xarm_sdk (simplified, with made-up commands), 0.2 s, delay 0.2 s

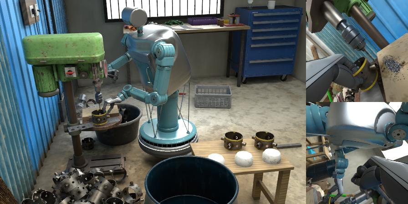R 312 -248 209, 47 72 -51, -29 67 68, 0, tips 11 47 121, 19 45 124, 4 51 127. L 471 -63 61, 45 1 -89, -89 -5 -45, 0, tips 14 -40 124, 21 -53 125, 4 -56 124. Base. Camera 1139 1700 897, -47 -79 -38, -85 52 -4
right.set_servo_cartesian([312.2, -247.7, 208.7, 126.8, 31.9, 168.2])
right.set_gripper_position(0)
right.move_thumb(10.6, 47.2, 121.5)
right.move_index(19.2, 44.6, 123.5)
right.move_middle(3.6, 51.1, 127.1)
left.set_servo_cartesian([471.2, -62.6, 60.6, -153.1, -0.6, -87.4])
left.set_gripper_position(0)
left.move_thumb(14.4, -39.5, 124.2)
left.move_index(21.3, -52.9, 125.4)
left.move_middle(3.6, -55.9, 124.4)
base.move(0.0, 0.0, 0.0)

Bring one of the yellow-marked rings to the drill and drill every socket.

right.set_servo_cartesian([310.9, -251.0, 209.9, 126.3, 31.7, 168.5])
right.move_thumb(17.8, 56.4, 118.3)
right.move_index(19.8, 35.3, 119.2)
right.move_middle(4.7, 42.2, 122.4)
left.set_servo_cartesian([463.1, -78.1, 54.7, -154.2, -1.7, -85.7])
left.set_gripper_position(4)
left.move_thumb(18.3, -52.0, 119.8)
left.move_index(20.1, -46.5, 122.3)
left.move_middle(4.2, -50.5, 121.9)
base.move(0.2, -0.1, 0.0)
